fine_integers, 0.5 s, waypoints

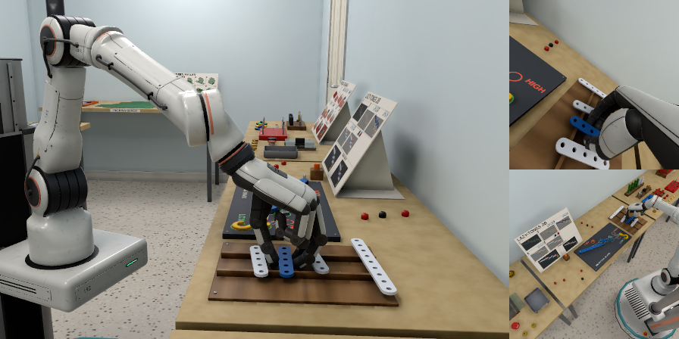R 674 -60 22, 4 1 -100, 93 38 4, 19, tips 22 45 176, 34 85 178, 9 86 177, -14 58 85, -30 58 77. Base. Camera 937 -797 372, -40 89 -24, 91 41 1
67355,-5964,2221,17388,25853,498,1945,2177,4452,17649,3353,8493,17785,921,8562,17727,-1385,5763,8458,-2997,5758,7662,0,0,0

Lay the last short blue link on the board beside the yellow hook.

66616,-4380,5604,17874,25479,509,485,2266,5621,17366,3265,7955,17615,892,8109,17531,-1426,5956,7992,-3028,5888,7264,7,1,1
